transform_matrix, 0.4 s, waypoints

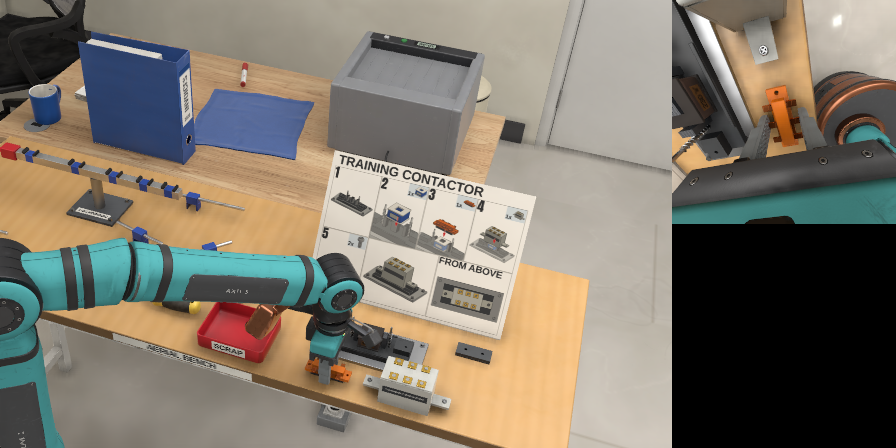R 452 -385 21, 0 0 -100, -99 -11 0, 39. Camera -531 -771 1230, 72 29 -63, 41 -91 6
matrix: 0.107 -0.994 0.001 0.452 -0.994 -0.107 0.001 -0.385 -0.001 -0.001 -1.000 0.021; gripper: 0.039

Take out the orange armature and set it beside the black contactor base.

matrix: 0.107 -0.994 0.000 0.452 -0.994 -0.107 0.001 -0.385 -0.001 0.000 -1.000 0.019; gripper: 0.050
